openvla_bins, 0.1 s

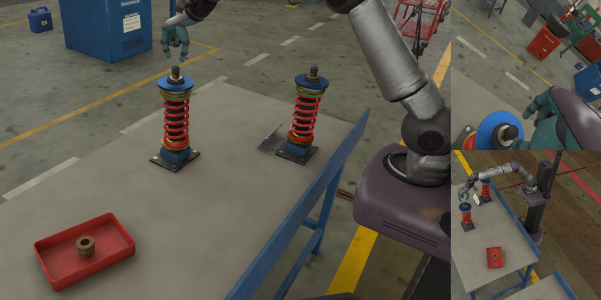R -145 -274 1130, -7 83 55, -83 -35 42, 19, tips 15 23 124, 15 71 125, 6 44 74, -10 40 66, -21 39 59. Base. Camera 1502, 7 -83 -55

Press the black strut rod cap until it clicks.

128 128 128 128 128 128 51 130 129 128 128 129 128 128 128 128 128 128 128 128 128 128 128 128 128
